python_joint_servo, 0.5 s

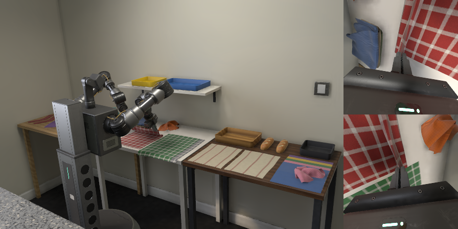R joints 119 16 -113 126 -68 -14 101, 513 -112 871, 48 5 -88, 87 10 48, 3. L joints 122 8 -114 129 -72 -11 124, 488 111 870, 48 5 -87, -87 -10 -49, 3. Torso joints 570. Base. Camera -1051 -1691 1645, 71 64 -29, 65 -75 -6
right.servo_j([2.078, 0.274, -1.971, 2.194, -1.186, -0.238, 1.769])
right.gripper.move(0.003)
left.servo_j([2.130, 0.146, -1.997, 2.249, -1.252, -0.190, 2.156])
left.gripper.move(0.003)
torso.move(0.570)
base.move(0.000, 0.000, 0.000)

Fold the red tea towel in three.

right.servo_j([2.046, 0.265, -1.984, 2.254, -1.192, -0.290, 1.836])
right.gripper.move(0.005)
left.servo_j([2.096, 0.108, -2.010, 2.301, -1.262, -0.235, 2.247])
left.gripper.move(0.004)
